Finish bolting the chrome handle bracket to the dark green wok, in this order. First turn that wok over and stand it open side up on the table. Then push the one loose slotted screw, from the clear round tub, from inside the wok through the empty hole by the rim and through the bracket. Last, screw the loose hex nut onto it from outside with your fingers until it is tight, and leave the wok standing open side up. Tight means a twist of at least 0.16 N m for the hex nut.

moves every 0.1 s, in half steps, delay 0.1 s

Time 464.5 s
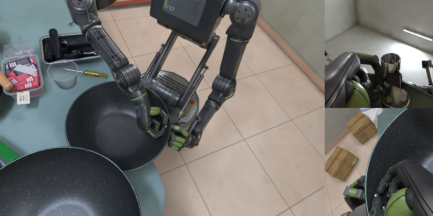C557 R530667335586550494471539412000t518534606i519556608m507544567r490541560l478540554e450622420 L528668334412453510472567568000t508463605i526445607m507455577r491460569l479461562e599680400

Lt509503500i493496500
Lt509502500i492497500
Lt505500500i495500500
Lt502498499i498504499
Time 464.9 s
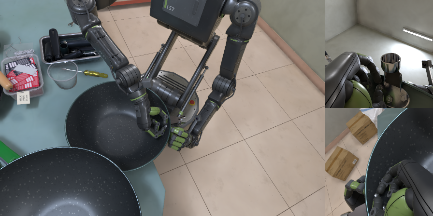C557 R530667335586550494471538412000t518534606i519556608m507544567r490541560l478540554e450622420 L528668334412453510472567568004t516467605i520440607m507455577r491460569l479461562e599680400

Lt501495499i501507499
Lt499495499i501507499
hold
hold
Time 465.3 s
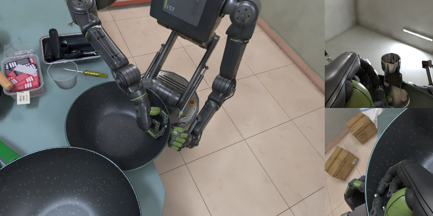C557 R530667335586550494471538412000t518534606i519556608m507544567r490541560l478540554e450622420 L529668334412453510472567568001t518465606i519443608m507455577r491460569l479461562e599680400

hold
hold
Lt499495498i502505498
hold
